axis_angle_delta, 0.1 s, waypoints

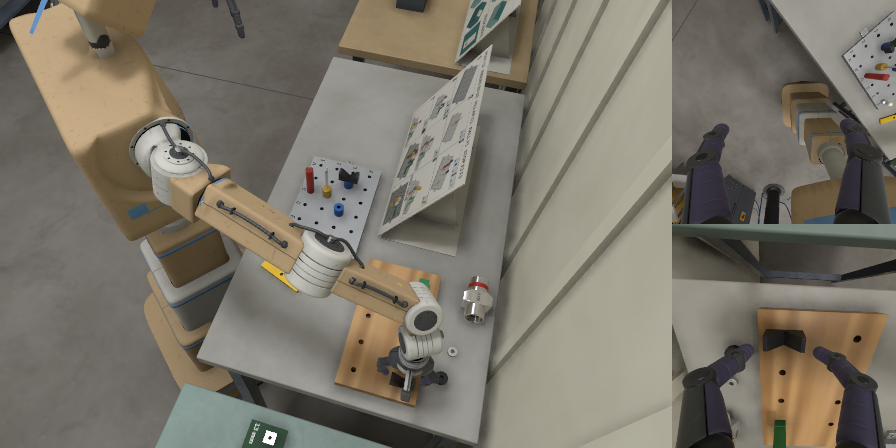R 258 -711 74, 0 1 -100, -65 76 0, 69, tips 0 -44 146, 0 42 147. L 347 217 397, 0 0 -100, 0 -100 0, 126, tips 0 75 146, 0 -74 147. Base. Camera -55 -905 1207, 30 46 -84, 84 -55 0

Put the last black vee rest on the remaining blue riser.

right position: -0.1 0.0 -1.1; gripper: 6.8; thumb: 0.0 0.3 0.0; index: 0.0 -0.3 0.0
left position: 0.0 0.0 0.0; rotation: -0.71 -0.71 0.00 0.1
base: 0.0 0.0 0.0
